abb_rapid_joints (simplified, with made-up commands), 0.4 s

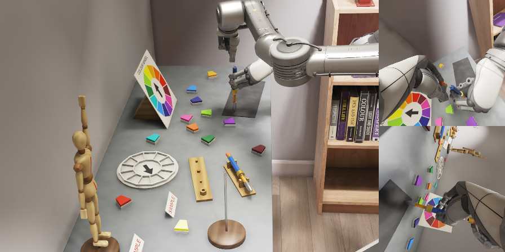R joints 22 36 -40 113 -2 -45 -23, 690 -178 124, 83 -28 -48, 34 94 4, 7, tips 16 37 134, 25 60 135, 6 59 135, -11 55 130. L joints 82 16 -64 71 82 -57 -5, 702 -178 214, 1 -3 -100, -29 96 -3, 1, tips 18 -38 122, 19 -63 124, 7 -48 70, -11 -45 62. Torso joints 762. Base. Camera 400 1544 1025, 22 -82 -52, -97 -23 -5
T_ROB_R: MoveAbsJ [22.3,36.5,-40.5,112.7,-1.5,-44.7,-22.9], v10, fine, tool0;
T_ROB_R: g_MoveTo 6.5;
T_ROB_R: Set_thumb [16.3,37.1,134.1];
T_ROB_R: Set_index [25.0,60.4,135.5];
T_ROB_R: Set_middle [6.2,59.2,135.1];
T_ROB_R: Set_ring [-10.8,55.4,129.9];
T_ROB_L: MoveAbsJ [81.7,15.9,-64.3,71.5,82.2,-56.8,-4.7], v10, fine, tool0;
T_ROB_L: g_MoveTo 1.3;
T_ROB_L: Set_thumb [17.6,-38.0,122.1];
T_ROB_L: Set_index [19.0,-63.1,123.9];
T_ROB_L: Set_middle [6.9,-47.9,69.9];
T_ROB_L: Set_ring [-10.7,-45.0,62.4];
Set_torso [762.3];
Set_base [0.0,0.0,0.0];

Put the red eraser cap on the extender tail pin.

T_ROB_R: MoveAbsJ [22.6,36.7,-40.5,112.9,-0.4,-45.2,-22.7], v10, fine, tool0;
T_ROB_R: g_MoveTo 0.0;
T_ROB_R: Set_thumb [10.4,59.9,125.7];
T_ROB_R: Set_index [22.1,43.1,127.7];
T_ROB_R: Set_middle [5.8,54.4,132.3];
T_ROB_R: Set_ring [-10.8,53.0,128.8];
T_ROB_L: MoveAbsJ [81.5,15.9,-64.4,71.6,82.0,-56.6,-4.7], v10, fine, tool0;
T_ROB_L: g_MoveTo 0.0;
T_ROB_L: Set_thumb [18.6,-43.8,120.3];
T_ROB_L: Set_index [19.8,-57.7,121.7];
T_ROB_L: Set_middle [6.8,-48.0,69.8];
T_ROB_L: Set_ring [-10.6,-44.8,63.2];
